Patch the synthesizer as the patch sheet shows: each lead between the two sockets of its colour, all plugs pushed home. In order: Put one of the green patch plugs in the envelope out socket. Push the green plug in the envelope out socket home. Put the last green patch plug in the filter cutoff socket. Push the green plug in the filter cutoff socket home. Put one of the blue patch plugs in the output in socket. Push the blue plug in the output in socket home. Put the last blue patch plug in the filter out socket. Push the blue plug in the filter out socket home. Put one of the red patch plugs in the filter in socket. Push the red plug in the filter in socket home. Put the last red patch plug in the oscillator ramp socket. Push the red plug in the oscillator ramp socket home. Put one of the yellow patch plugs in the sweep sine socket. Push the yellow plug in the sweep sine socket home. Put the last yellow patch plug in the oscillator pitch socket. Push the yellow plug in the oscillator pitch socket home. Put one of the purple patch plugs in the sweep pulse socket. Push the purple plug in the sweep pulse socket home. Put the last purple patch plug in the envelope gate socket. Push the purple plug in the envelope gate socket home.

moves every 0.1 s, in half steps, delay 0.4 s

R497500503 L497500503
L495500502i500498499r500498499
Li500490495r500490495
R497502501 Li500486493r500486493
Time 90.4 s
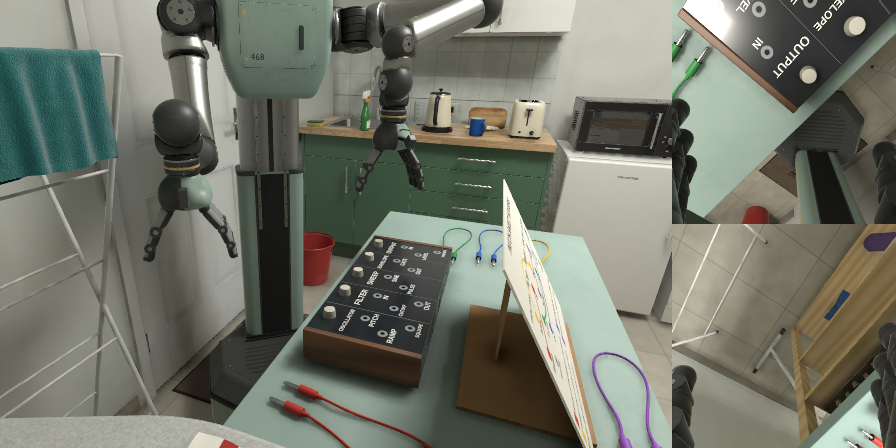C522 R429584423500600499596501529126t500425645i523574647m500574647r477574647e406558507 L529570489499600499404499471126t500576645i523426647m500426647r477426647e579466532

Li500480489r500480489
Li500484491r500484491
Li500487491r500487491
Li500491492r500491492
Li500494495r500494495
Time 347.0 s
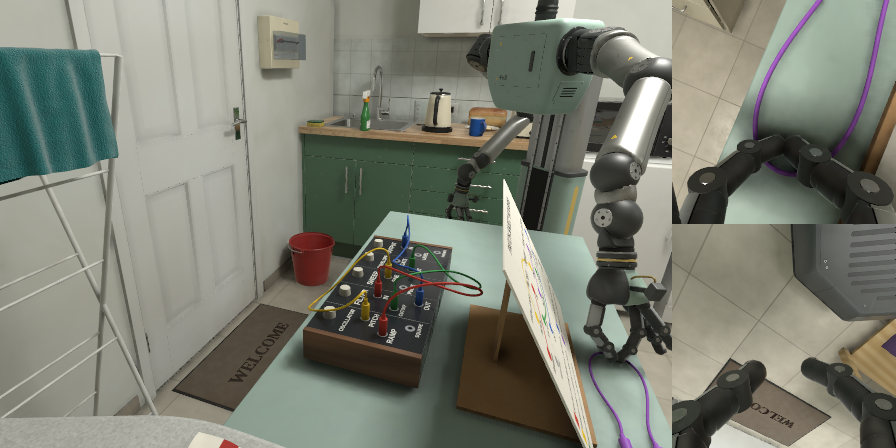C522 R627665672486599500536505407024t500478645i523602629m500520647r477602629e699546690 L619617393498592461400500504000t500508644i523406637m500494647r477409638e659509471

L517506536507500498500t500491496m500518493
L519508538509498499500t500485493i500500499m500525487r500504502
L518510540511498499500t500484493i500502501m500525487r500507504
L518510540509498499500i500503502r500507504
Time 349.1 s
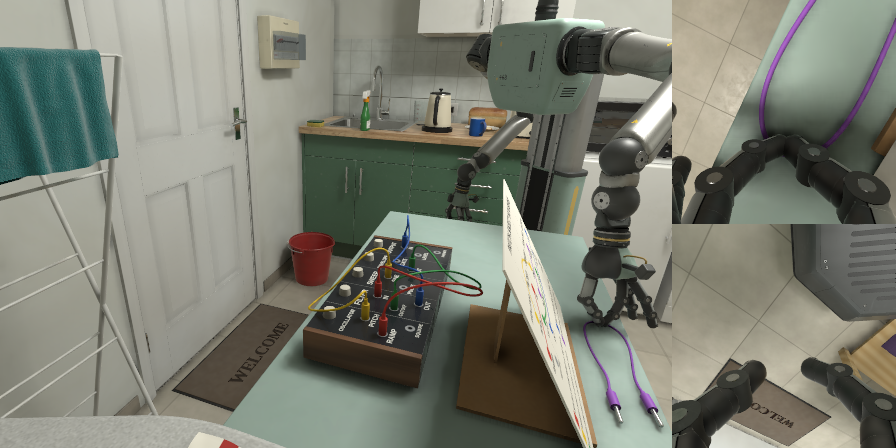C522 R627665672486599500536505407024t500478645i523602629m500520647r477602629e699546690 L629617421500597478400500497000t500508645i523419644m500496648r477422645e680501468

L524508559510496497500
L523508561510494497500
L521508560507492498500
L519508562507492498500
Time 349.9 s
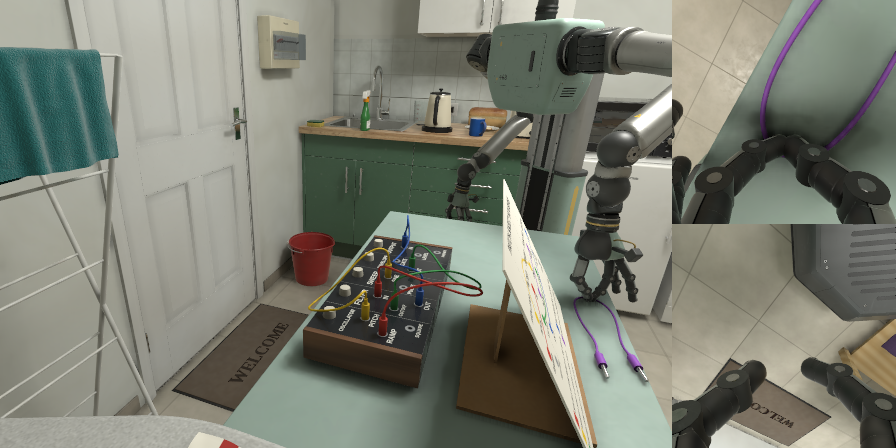C522 R627665672485599500536505407024t500478645i523602629m500520647r477602629e699546690 L637617444502599487401500488000t500508645i523422645m500496647r477422645e692499468

L502504562504488499500
L502504562504488499500
L502504562504488499500
L502504562504488499500
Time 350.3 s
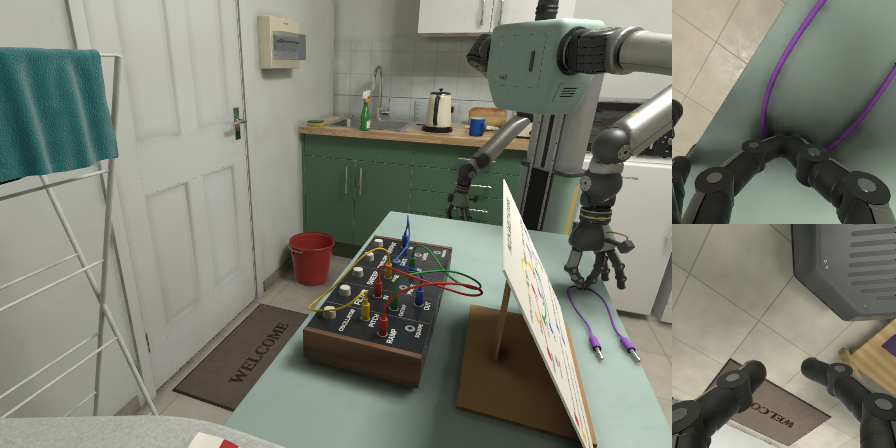C522 R627665672485599500536505407024t500478645i523602629m500520647r477602629e699546690 L639617456502600492402501481000t500508645i523422645m500496648r477422645e695499469

L502504562504486501500
L502502562504486501500
L502502562504488501500
L500502561504488501500
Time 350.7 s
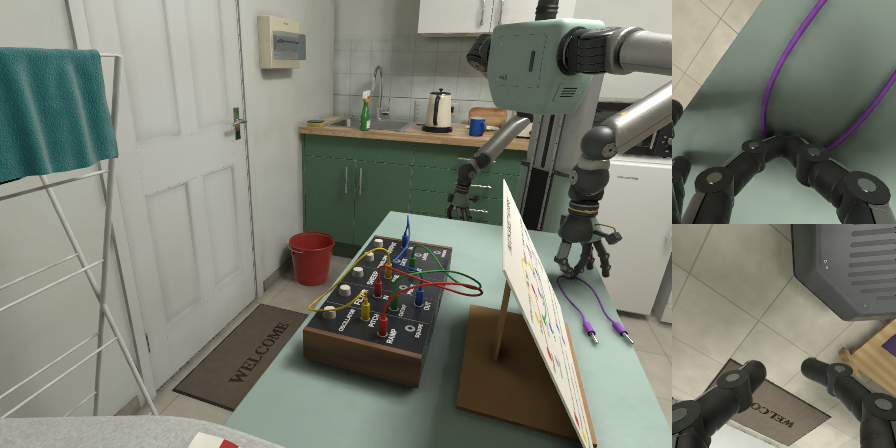C522 R627665672485599500536505407024t500478645i523602629m500520647r477602629e699546690 L639617469502600495404501472000t500508645i523422645m500496648r477422645e695499469

L498502561504488499500
L496502560504488499500
L490502558502488501500
L489502557502488501500
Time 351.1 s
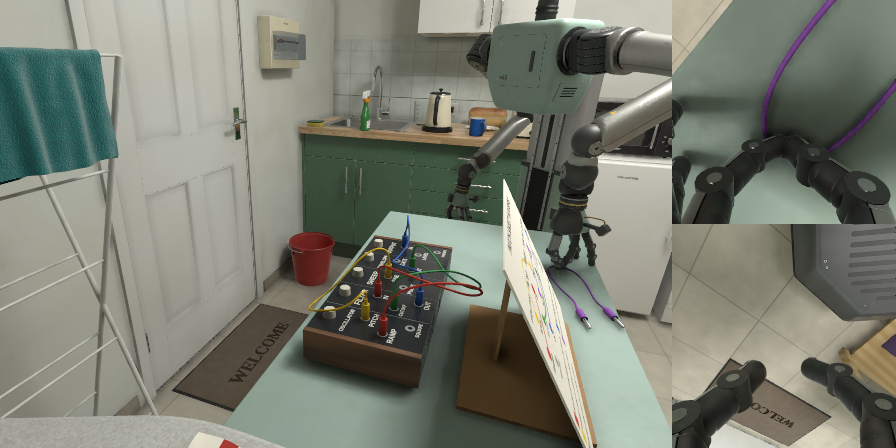C522 R627665672485599500536505407024t500478645i523602629m500520647r477602629e699546690 L640617482502600497407501463000t500508645i523422645m500496648r477422645e695500469

L485502561502490501500
L482502559500490500500
L480500557500490500500
L478502558500492500500
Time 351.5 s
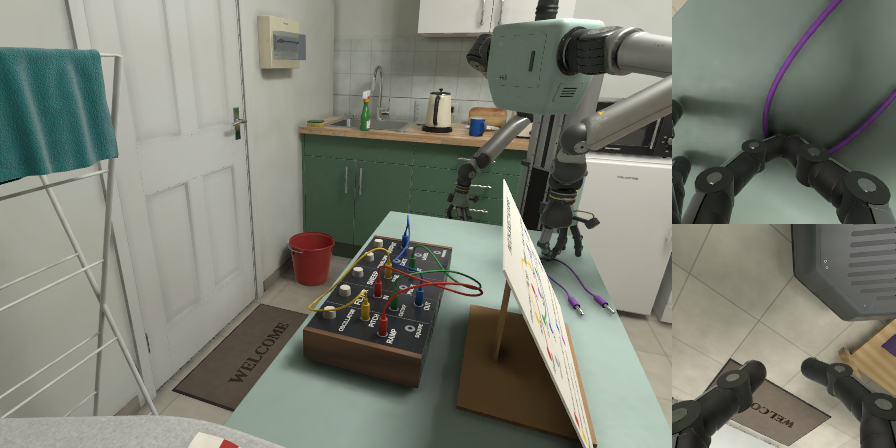C522 R627665672485599500536505407024t500478645i523602629m500520647r477602629e699546690 L638617494501600500411501454000t500507645i523422645m500496648r477422645e691501468

L478502558500492500500
L478500556500492500500
L478500556500490500500
L478502556500490500500
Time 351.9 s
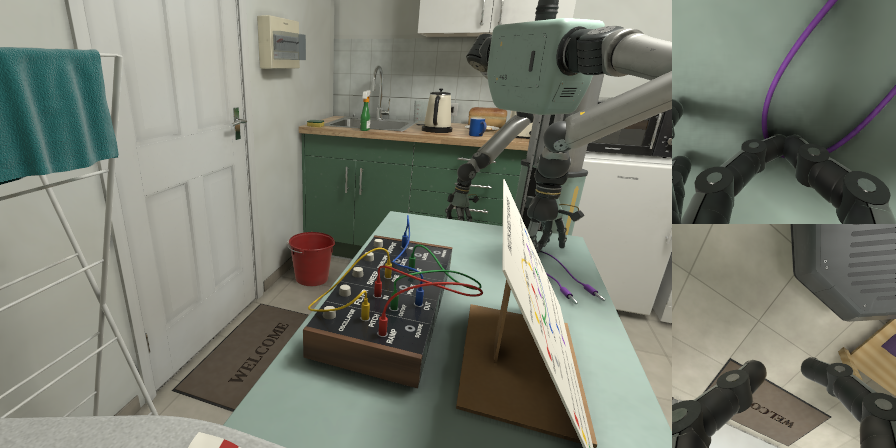C522 R627665672485599500536505407024t500478645i523602629m500520647r477602629e699546690 L635617506501600501415501448000t500507645i523422645m500496648r477422645e684505468

L478502556500492500500
L478500556500492500500
L478500558500490500500
L478500556498490499500
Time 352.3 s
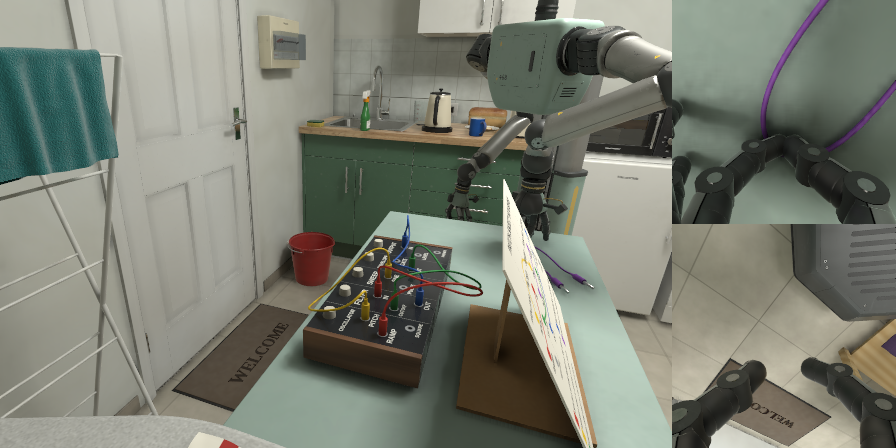C522 R627665672486599500536505407024t500478645i523602629m500520647r477602629e699546690 L630617518501600501418501442000t500507645i523422645m500496648r477422645e672509469

L479500554498492499500
L479500554500492500500
L478500556500492500500
L479500554500492500500
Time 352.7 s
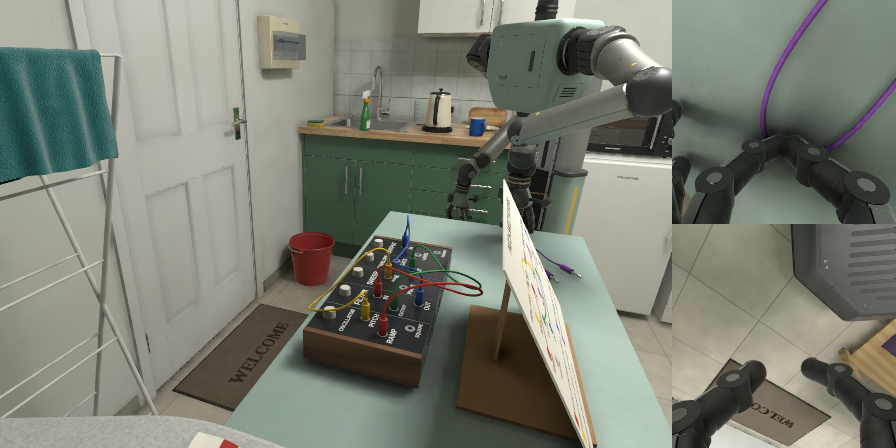C522 R627665672486599500536505407024t500478645i523602629m500520647r477602629e699546690 L625617530501600501423501437000t500507645i523422645m500496648r477422645e660515472

L485500537500494500500
L495500515
hold
hold
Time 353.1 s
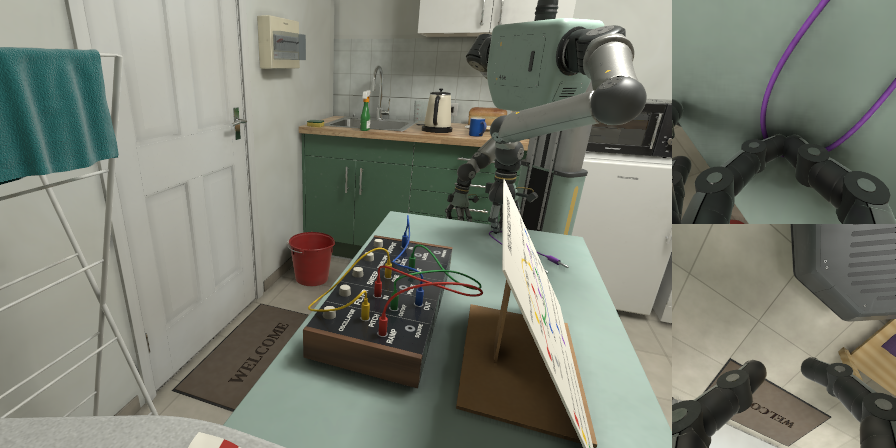C522 R627665672486599500536505407024t500478645i523602629m500520647r477602629e699546690 L621617541501600501427501432000t500507645i523422645m500496648r477422645e646520478

hold
hold
hold
hold
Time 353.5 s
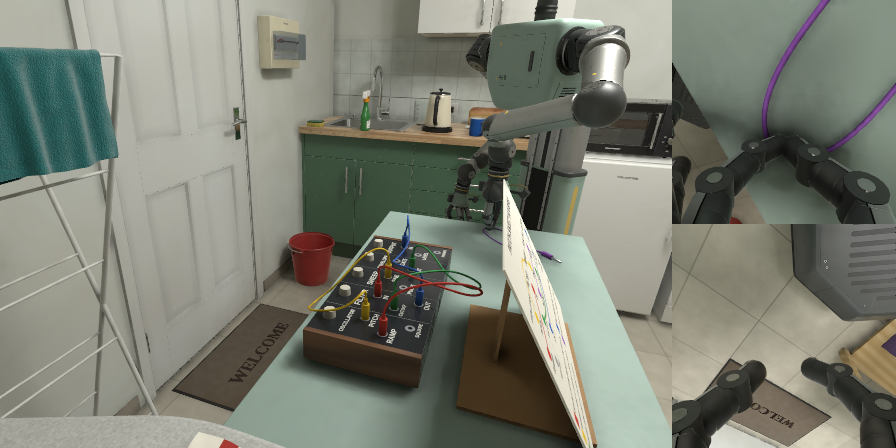C522 R627665672486599500536505407024t500478645i523602629m500520647r477602629e699546690 L618617546501600501429502430000t500507645i523422645m500496648r477422645e641521481

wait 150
L503482497e496480494
L505460491e489454490
L506436483e490424480
L510418478e495406477
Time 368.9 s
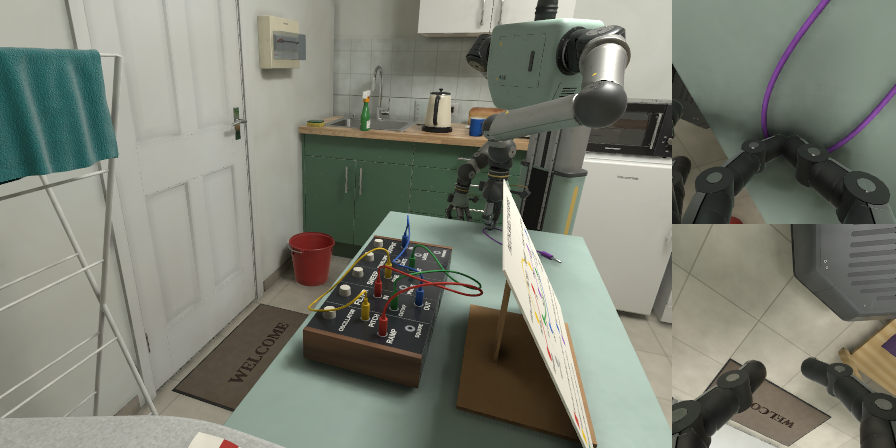C522 R627665672486599500536505407024t500478645i523602629m500520647r477602629e699546690 L619617546501600501429502430000t500507645i523422645m500496648r477422645e642521481

L511406474e503394480
L510410476t500499500i500491496m500499499r500491496e514404479
L507442486t500500499i500485492r500484492e512442489
Li500482489m500499499r500482489
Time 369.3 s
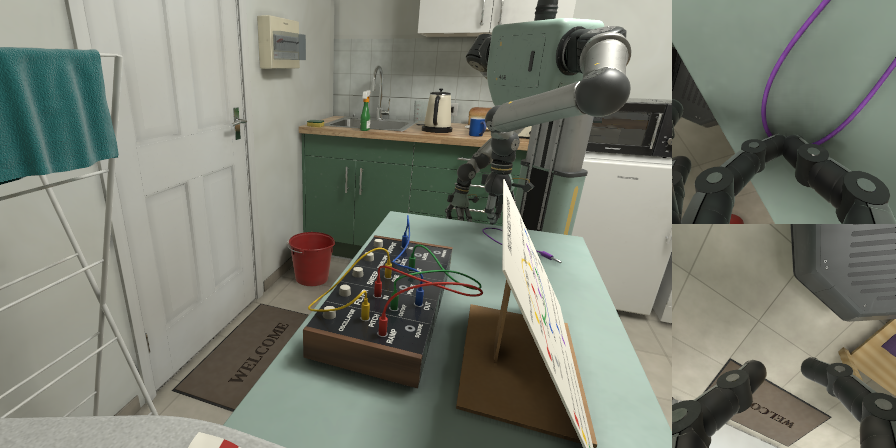C522 R627665672486599500536505407024t500478645i523602629m500520647r477602629e699546690 L619610544501600501428502430000t500507645i523422645m500496648r477422645e640512479

Lt500498499i500486490m500503498r500486490
Lt500496498i500493495m500506496
Li500501500m500507497r500496497
L502498501499498502500i500504503r500497498
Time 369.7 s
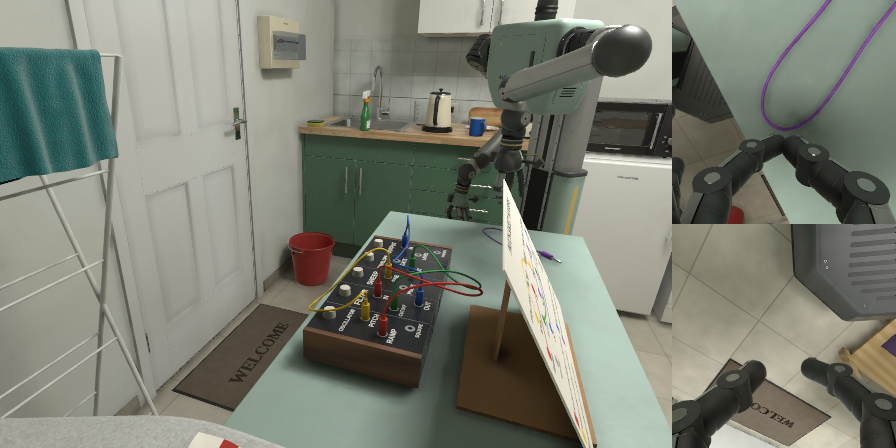C522 R627665672486599500536505407024t500478645i523602629m500520647r477602629e699546690 L621593539501600501428501430000t500508645i523415642m500493648r477415642e642494475

Li500505503 B501497502
L502498501500500500500i500503502r500500499 B505490507
Li500503502r500501500 B510479515
Lm500505497r500501501 B515469523
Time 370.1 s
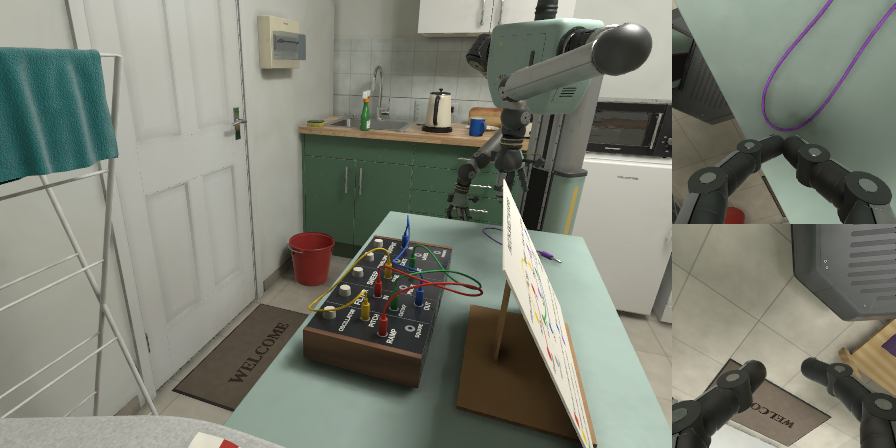C522 R627665672486599500536505407024t500478645i523602629m500520647r477602629e699546690 L621593539502600501428502430000t500507645i523403634m500494647r477405636e642494475

Lr500505503 B519459529
Lt500497499 B523452534
Lt500498499m500505498r500502502 B526446539
L500500500r500501501 B528443542
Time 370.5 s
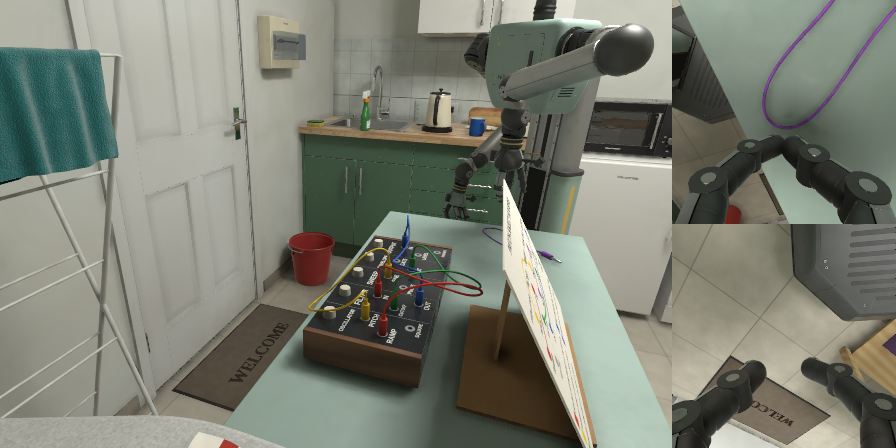C522 R622665674485599500538506408024t500478645i523602629m500520647r477602629e694546694 L621593540501600501430501428000t500507645i523408637m500494647r477405635e642494478

B528442542
Lr500498498 B528443541
B526446539
B524451536
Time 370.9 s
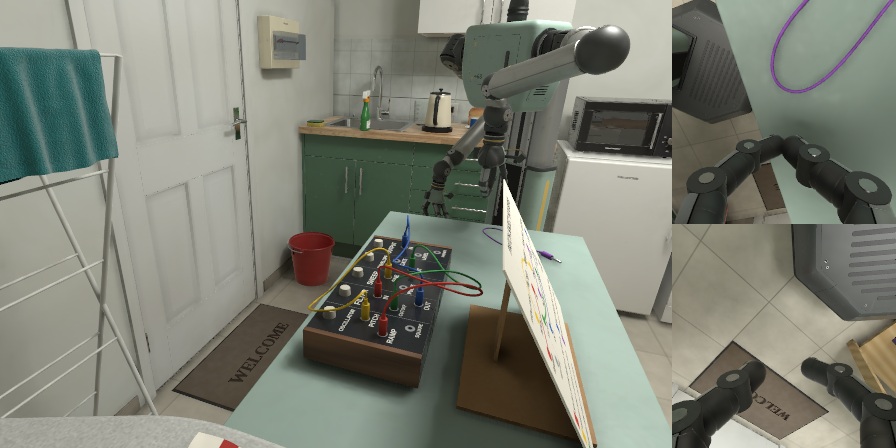C522 R600665684485599498547505412024t500478645i523602629m500520647r477602629e669546710 L611592551501600501438501422000t500507644i523409638m500493647r477408638e639494490

B520458531
B516467524
B511477517
B506487510
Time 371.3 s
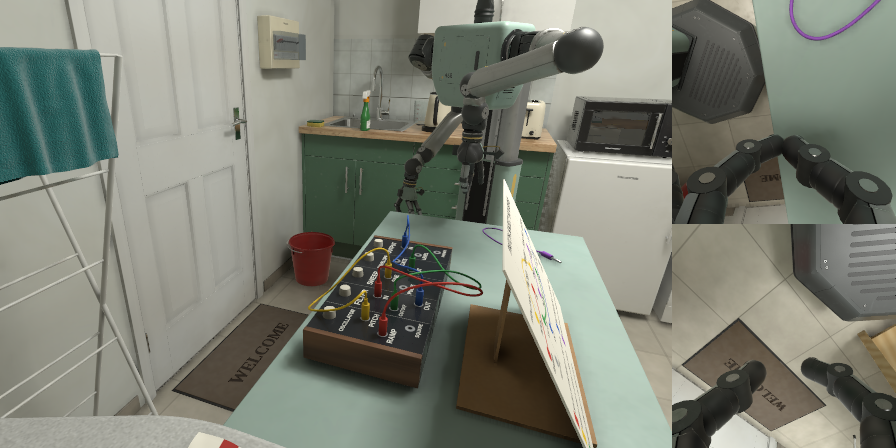C522 R571665692486599496558505419024t500478645i523602629m500520647r477602629e636546727 L598592562501600501448501414000t500507644i523409638m500493647r477411640e635494505

B502494505
Lm500504498 B504490508
B509479516
Lt500498499 B515467526
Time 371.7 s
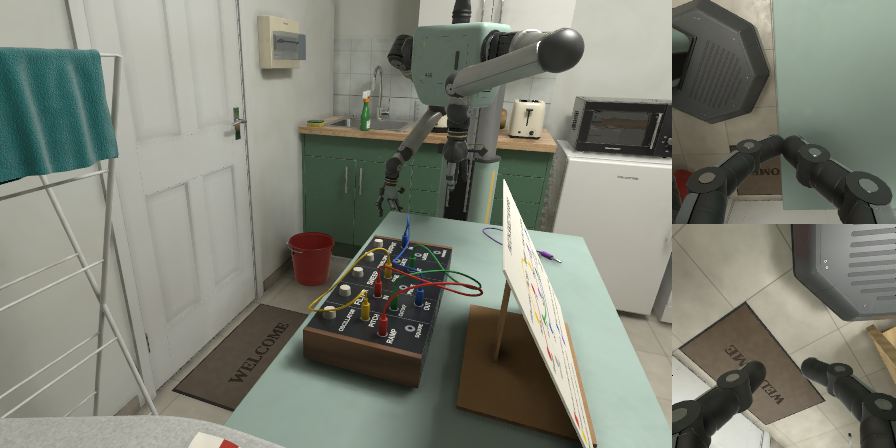C522 R552665695487599495564505423024t500478645i523602629m500520647r477602629e616546735 L590592568501600501455501411000t500507644i523409638m500493647r477409639e631494514

B520457533
B523450538
B525446542
B527444545
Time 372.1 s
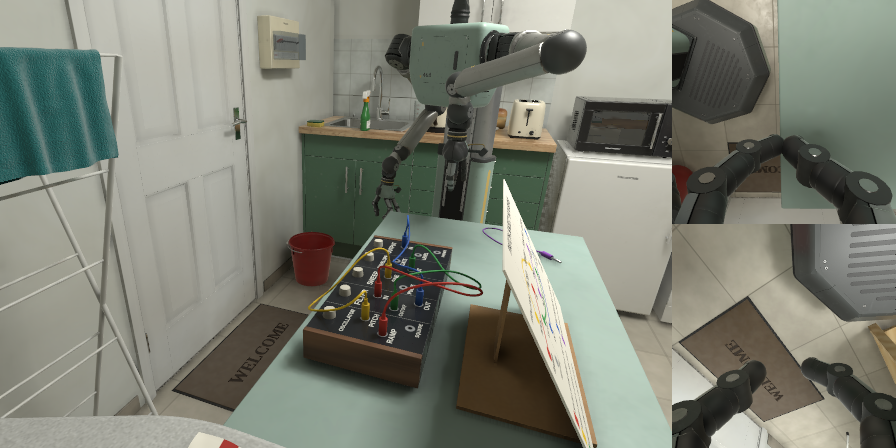C522 R548665695486599495566506426024t500478645i523602629m500520647r477602629e608546738 L590593569500600502458501409000t500507644i523409638m500493647r477409639e630494517

Lt500499498 B528442546
B526446543
Lt500499499 B524450540
B520456534
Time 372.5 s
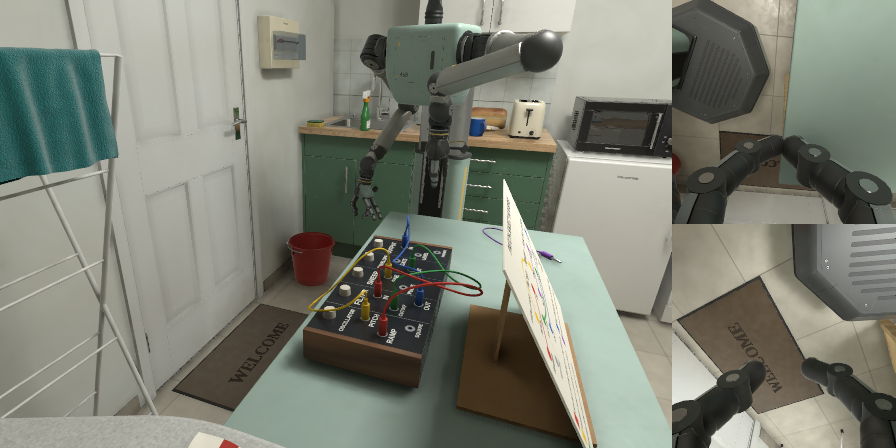C522 R521665697487599493574505433024t500478645i523602629m500520647r477602629e578546746 L576592577501600501468501405000t500507644i523409638m500493647r477409639e624494528

B516465527
B511475520
Lt500498499 B505487511
L506500500 B504495505
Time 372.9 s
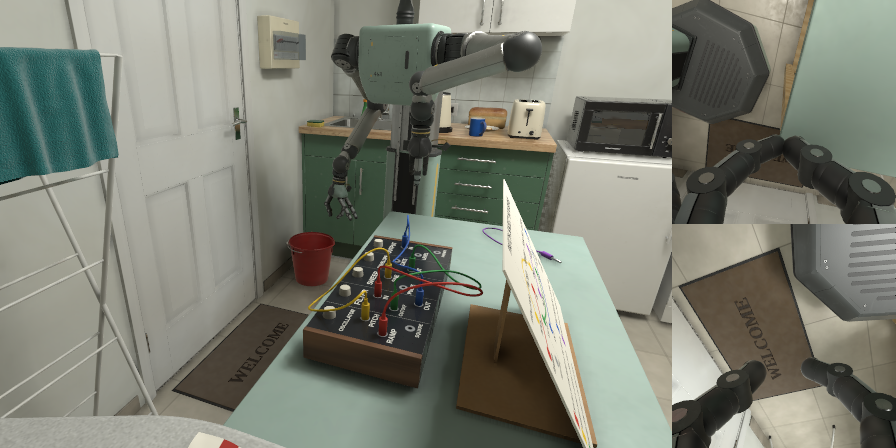C522 R492665695488599492583505444024t500478645i523602629m500520647r477602629e542546750 L563592582501600501481501402000t500508644i523409638m500494647r477409639e617494541

B509493508
B518484518
B528475528
B536468535
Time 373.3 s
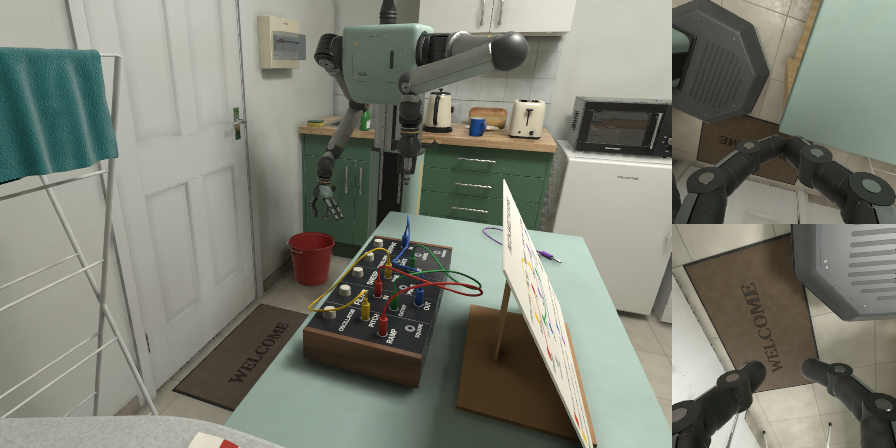C522 R479665692489599491586505449024t500478645i523602629m500520647r477602629e525546751 L556592585501600501487501401000t500508644i523409638m500494646r477409639e613494547

B542463540
B546461544
B548460547
B547457544
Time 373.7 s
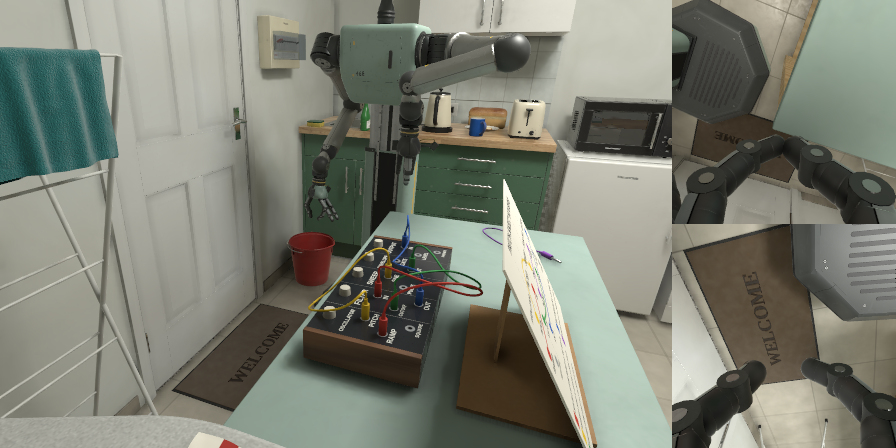C522 R471665686488599490588506454024t500478645i523602629m500520647r477602629e512546746 L554592582500600501492501400000t500508644i523409638m500494646r477409639e610494547

B544459541
B541465540
B532472532
B522480523
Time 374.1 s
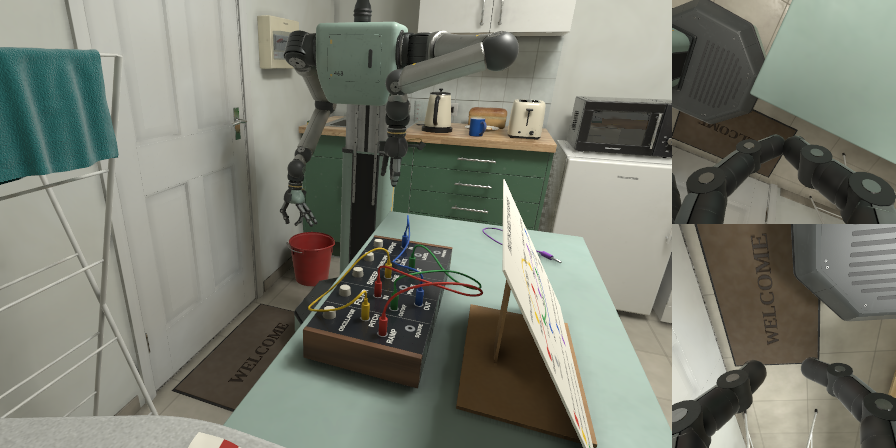C522 R447664666490599489594506466024t500478645i523602629m500520647r477602629e479546731 L544592575499600501506501400000t500508644i523409638m500494646r477409639e603494547

B512490514
hold
hold
hold
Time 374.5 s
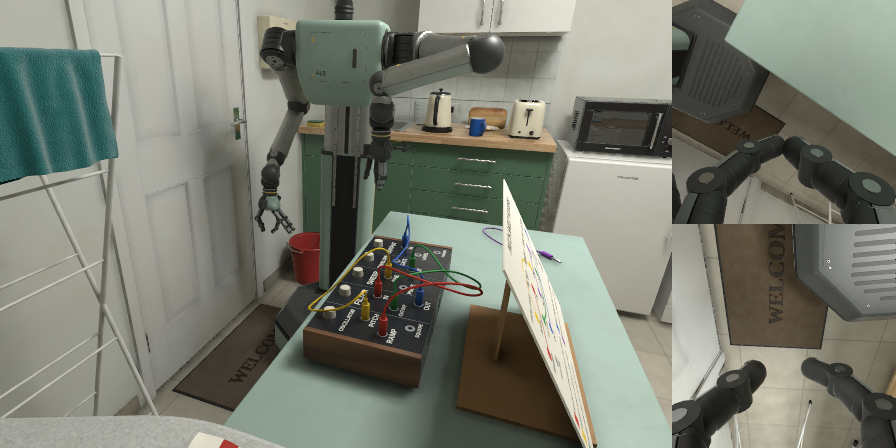C522 R424665645492599489597505476024t500478645i523602629m500520647r477602629e450547715 L529592565501600502517501401000t500508644i523409638m500494646r477409639e588493542

hold
hold
hold
hold
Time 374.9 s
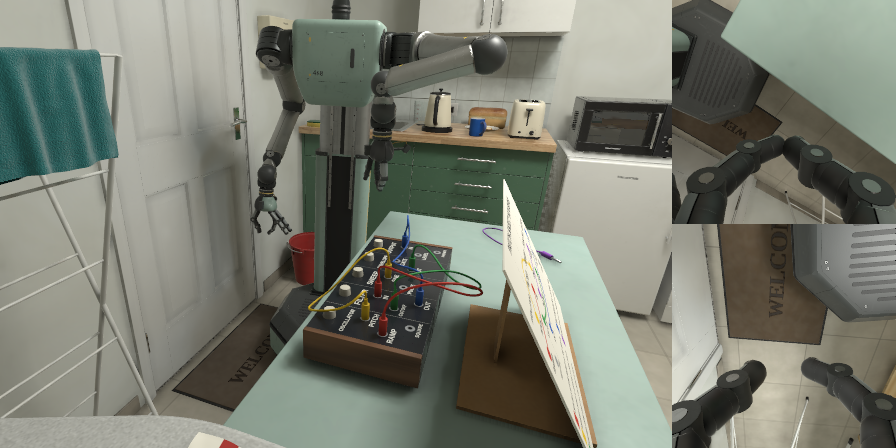C522 R424664642492599488598506479024t500478645i523602629m500520647r477602629e445547712 L532593564499600502519502402000t500508644i523409638m500494646r477409639e589494543

hold
hold
hold
R495502502 L525502464504514501500m500503499
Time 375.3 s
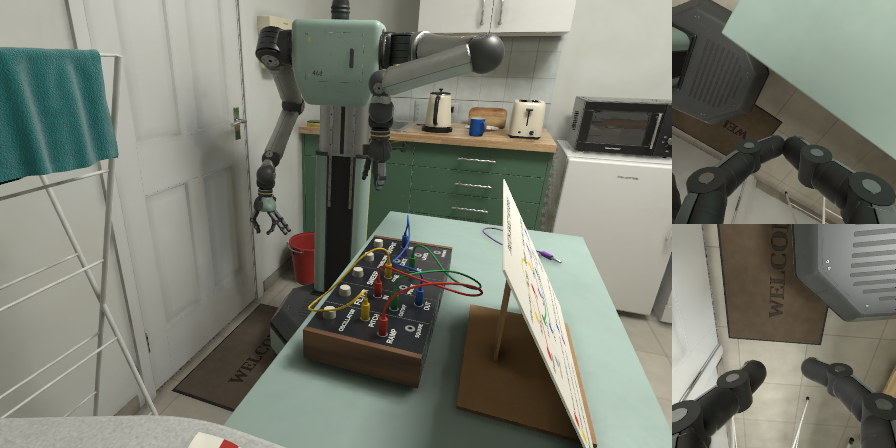C522 R422665642492599488598505479024t500478645i523602629m500520647r477602629e445547711 L530592564500600501519501402000t500508644i523409638m500494646r477409639e588493542

L556504424509526503500t500505501i500496497m500496500r500493495
R499502502500500500500 L572504409511532504500t500513501i500491494m500487501r500494496
L570504408511532504500t500517501i500490493m500483501r500488490
L566504407512532502500t500513500i500492494m500487500r500492493
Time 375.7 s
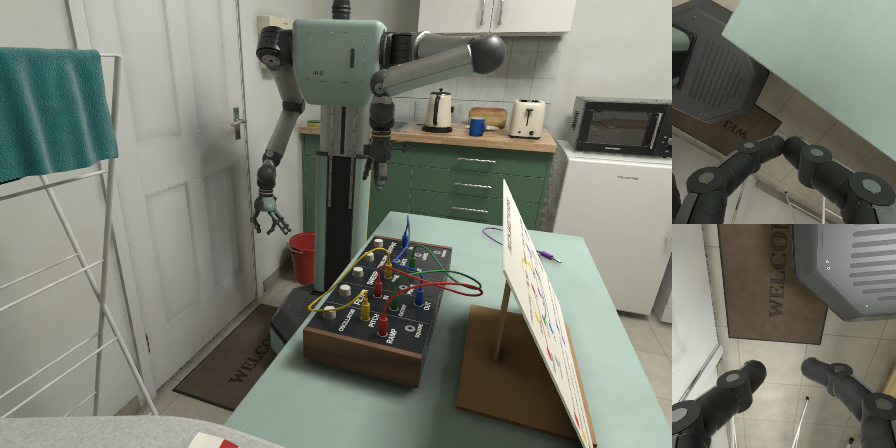C522 R423665642492599488598505479024t500478645i523602629m500520647r477602629e445547711 L531592564500600501519501402000t500508644i523409638m500494646r477409639e588493542

L564504408512532502500e538488532
L564504408510532501500t500502500i500498498m500498500
L564504406511532499500
L566504407511534498500m500501500
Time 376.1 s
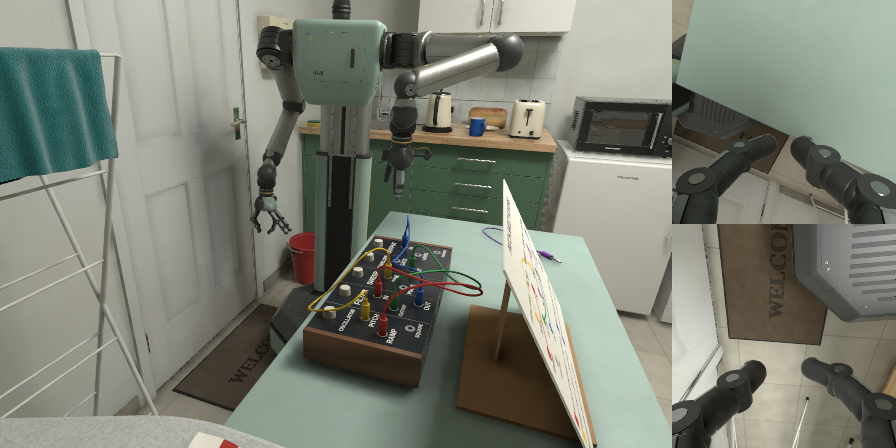C522 R423664642492599488598505479024t500478645i523602629m500520647r477602629e445547712 L545593546498600509497509400015t500517645i523401632m500484647r477403634e605492553

L568502409510534497500i500498498
R496504501 L569502424501536492500t500499500
L570502446492538487500
L573502472479540482500m500501500
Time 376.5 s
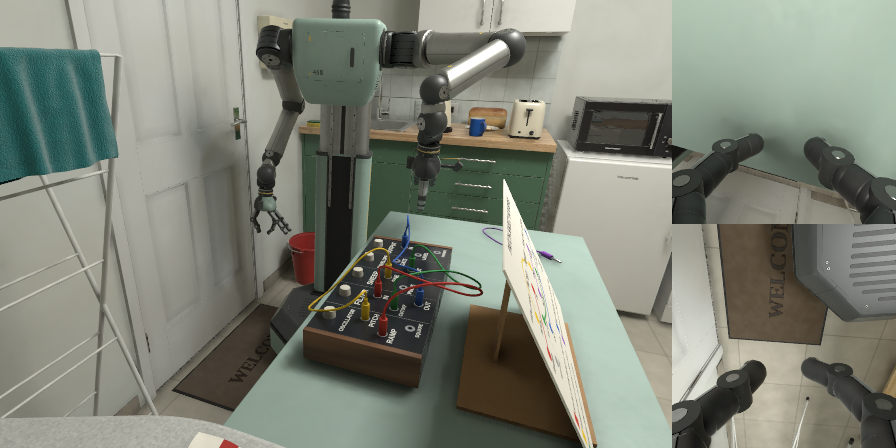C522 R423664642492599488598505479024t500478645i523602629m500520647r477602629e445547711 L560594525500598518474518405029t500524645i523399630m500478647r477398629e605489553

L577502491469544479500e563486549
L578504502463544479500e580496568
L573504502462544482500e599524594
L571506502460542486500e607544618
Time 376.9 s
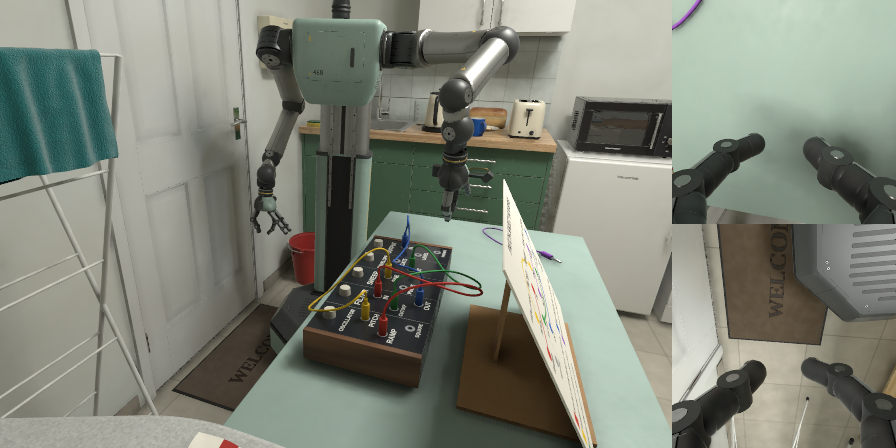C522 R423664642492599488598505479024t500478645i523602629m500520647r477602629e445547711 L576595508511598519451522416027t500523645i523399631m500478647r477398629e599488549

L575508503458540487500
L573506502458538492500
L571504503458536494500
L563502503456532491500
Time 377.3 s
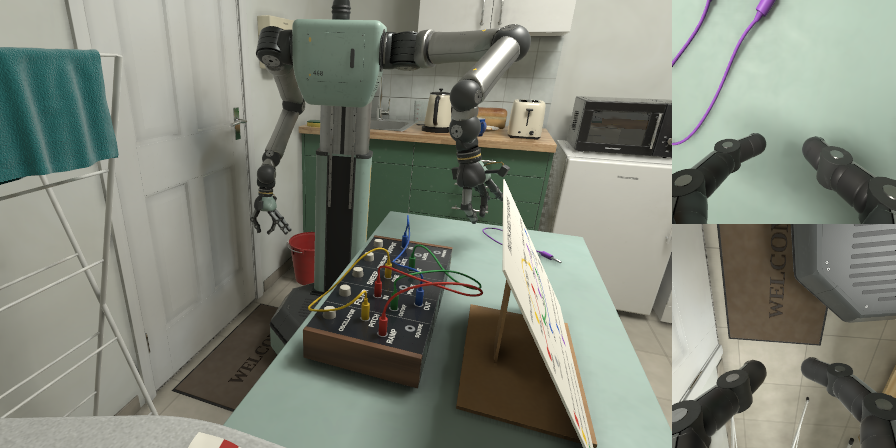C522 R423664642492599488598505479024t500478645i523602629m500520647r477602629e445547712 L594595505526596488428511432026t500523645i523399631m500479647r477398629e613487561

L547502504458528487500e532512609
L525502500459522484500
L509504499460518482500
L500504500465516484500
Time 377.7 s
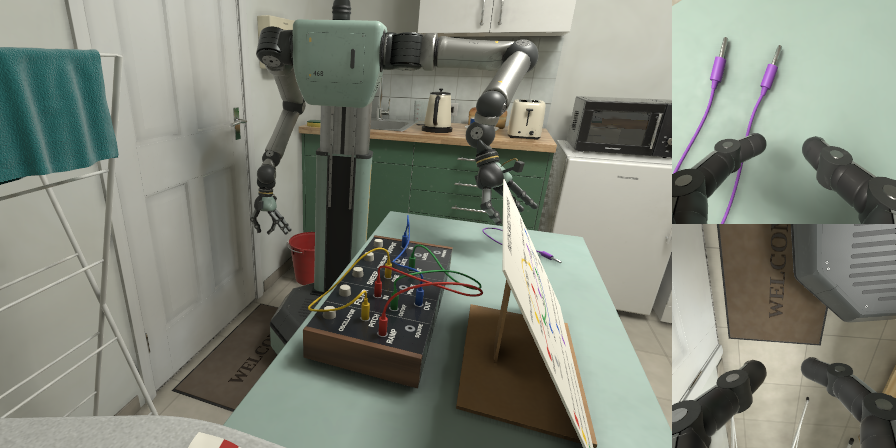C522 R423664642492599488598505479024t500478645i523602629m500520647r477602629e445547712 L611596504524585453412499453026t500523645i523399631m500479647r477398629e631495590

L497502501481508489500
hold
hold
hold
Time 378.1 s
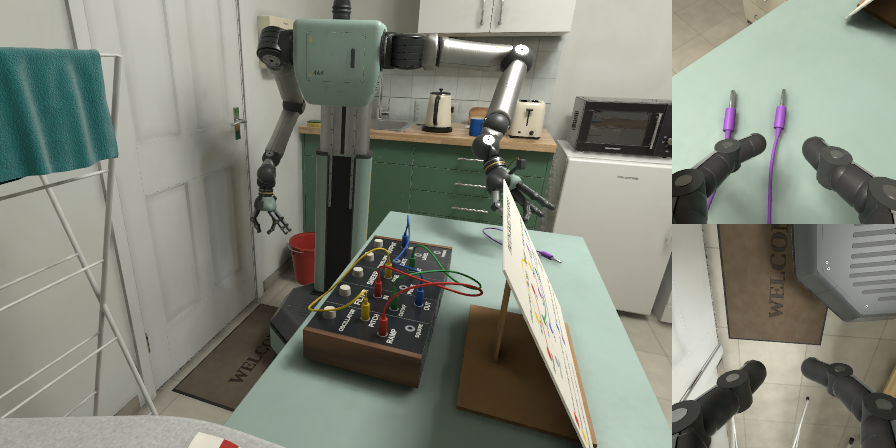C522 R423664642492599488598505479024t500478645i523602629m500520647r477602629e445547712 L619596504523565427405500469026t500523645i523399631m500479647r477398629e635496604

hold
hold
L494504500
L492504499
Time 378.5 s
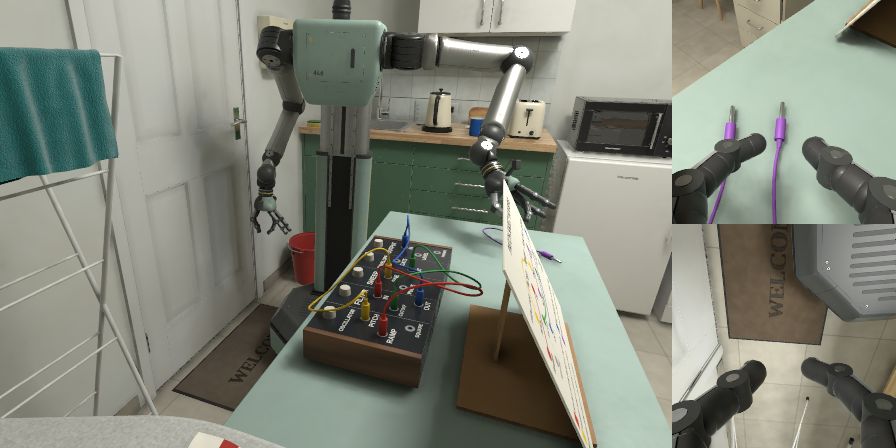C522 R423664642492599488598505479024t500478645i523602629m500520647r477602629e445547712 L619596504524558422404502472026t500523645i523399631m500479647r477398629e634497603

hold
hold
L497506497
L505526479497502501500
L514550458
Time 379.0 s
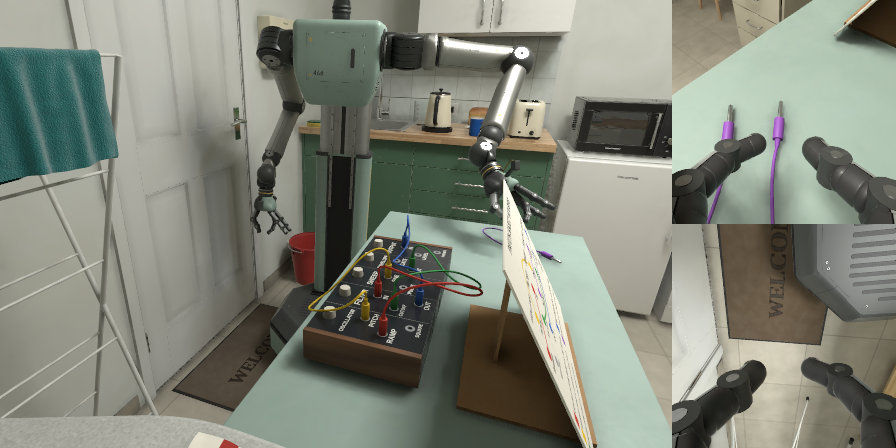C522 R423664642492599488598505479024t500478645i523602629m500520647r477602629e445547712 L619597504524557422404502473026t500523645i523399631m500479647r477398629e634497602

L517562451500502500500e472536433
L516562455500502500500
L510564472
L501550485
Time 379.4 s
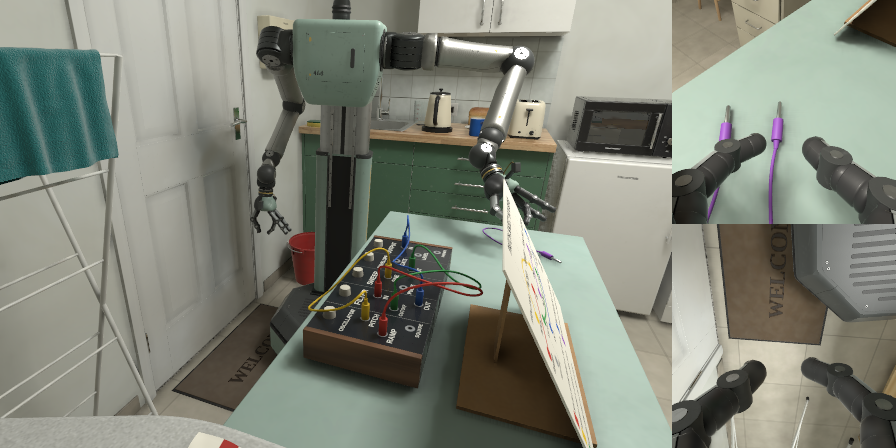C522 R423664642492599488598505479024t500478645i523602629m500520647r477602629e445547712 L619599502523557421404501473026t500523645i523399631m500479647r477398629e633498599

L499536497
L497530503
L497522503
L499524504
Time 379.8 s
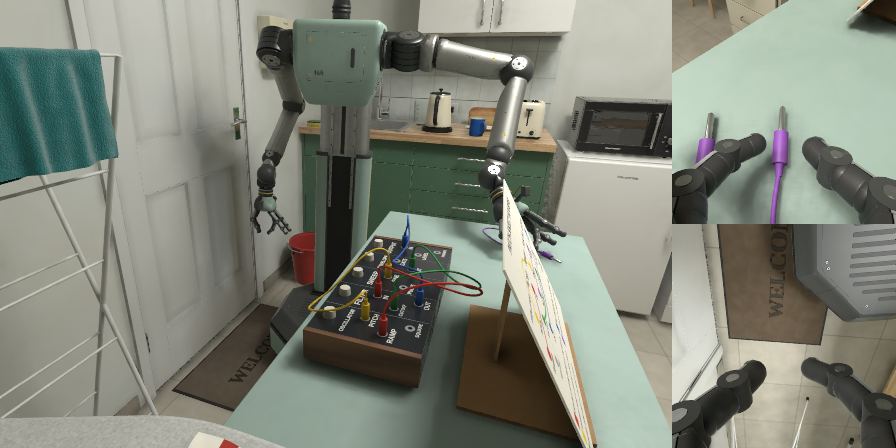C522 R423664642492599488598505479024t500478645i523602629m500520647r477602629e445547711 L623613492521557421403501475026t500523645i523399631m500479647r477398629e628505586

L500524506
Lr500503503
Lt500501502r500504504
Lr500505505
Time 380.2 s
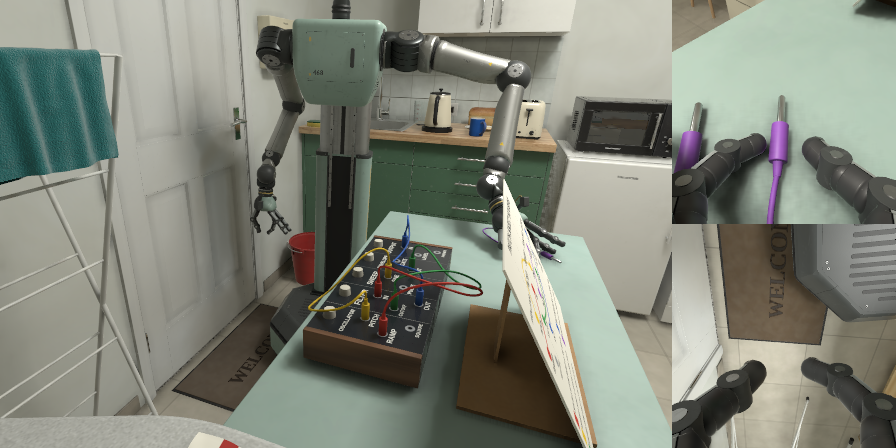C522 R423664642492599488598505479024t500478645i523602629m500520647r477602629e445547711 L623618491522556420403502474025t500522644i523399631m500479647r477395627e626509582

Li500498498m500502500r500504504
Lt500497501m500506500r500503503
L501526504t500495500r500502502
Lm500506500
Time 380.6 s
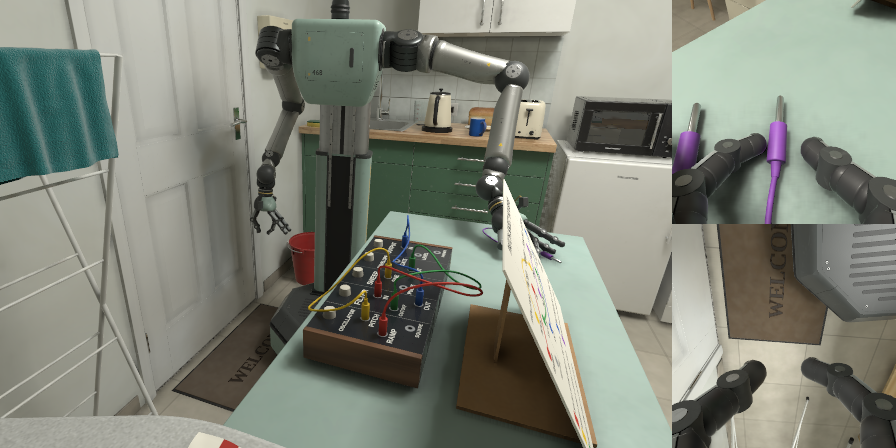C522 R423665642492599488598505479024t500478645i523602629m500520647r477602629e445547711 L623618491522556420403502475025t500522644i523399631m500479647r477394626e625509582

Lt500495500m500506500
Lm500506500
Lt500495500m500506500
L504526506t500495500m500506499
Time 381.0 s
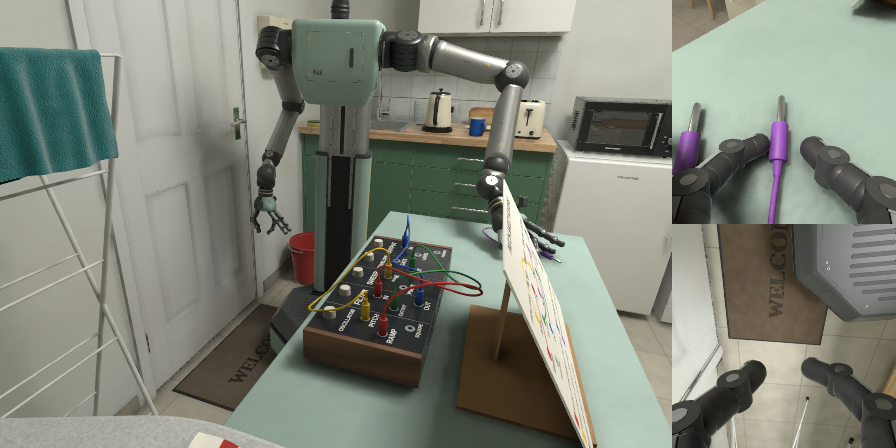C522 R423664642492599488598505479024t500478645i523602629m500520647r477602629e445547711 L623618491522556420403502475020t500521645i523400631m500483647r477395627e625509582

Lm500506500
Lt500499499m500502499
Lt500496498i500498498m500506497r500504504
L504524506t500492497i500501501m500511494r500507506
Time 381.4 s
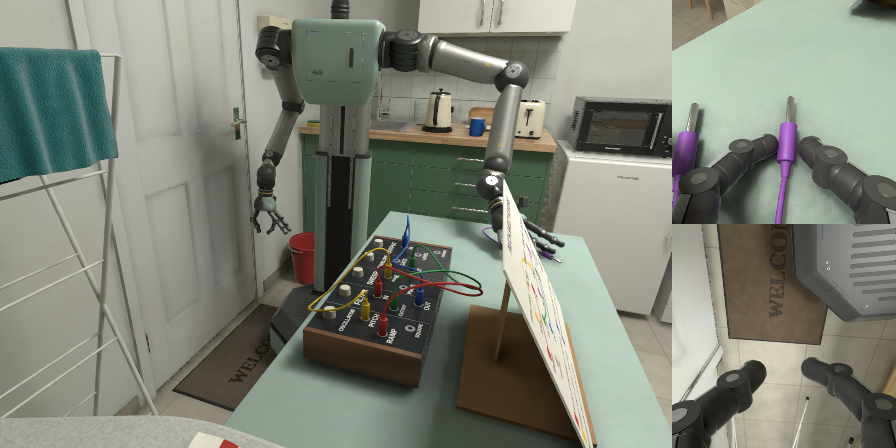C522 R423664642492599488598505479024t500478645i523602629m500520647r477602629e445547711 L622618491521556420403501475013t500520645i523400631m500489647r477394626e625509582

L502508507t500487496i500504504m500517492r500508507
L502488507i500507505m500516492r500507507
L498448506i500507506m500516492r500506505
L494410506499496504500i500507505r500506505
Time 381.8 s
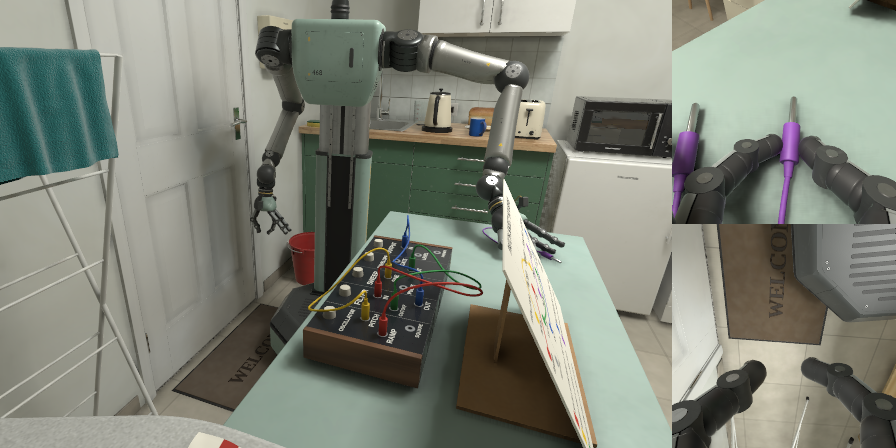C522 R423664642492599488598505479024t500478645i523602629m500520647r477602629e445547711 L622618491521556420403501475010t500520645i523400631m500492647r477394626e625509582

L483402505505488504500t500490496i500507504m500515492r500506505
L475418500511480506500t500491497i500507504m500513494r500506505
L469446491516470510500t500490496i500506503m500515492r500507505
L469472487521464514500t500489496i500507504m500517492r500507505
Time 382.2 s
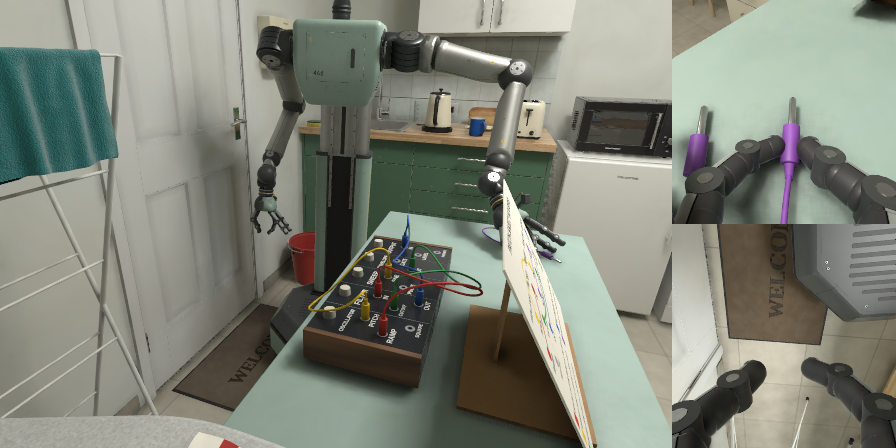C522 R423664642492599488598505479024t500478645i523602629m500520647r477602629e445547711 L624614492522557421403502475007t500518645i523406636m500493646r477400632e628506586

L466482482524460515500i500507503r500506504
L464482483526456517500i500506503r500506504e462500415
L463480485525452519500e453500410
L462476482524448521500e450502413
